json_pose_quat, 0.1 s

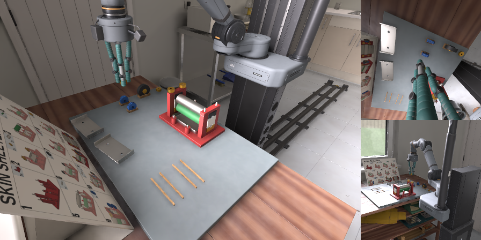R 643 -131 163, 2 -1 -100, -44 -90 0, 24. Base. Camera 914 474 467, -54 -60 -60, -76 65 3
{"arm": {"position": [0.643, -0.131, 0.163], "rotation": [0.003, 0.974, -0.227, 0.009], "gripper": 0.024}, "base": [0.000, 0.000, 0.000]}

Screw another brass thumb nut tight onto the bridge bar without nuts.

{"arm": {"position": [0.627, -0.094, 0.170], "rotation": [0.006, 1.000, -0.010, 0.001], "gripper": 0.013}}
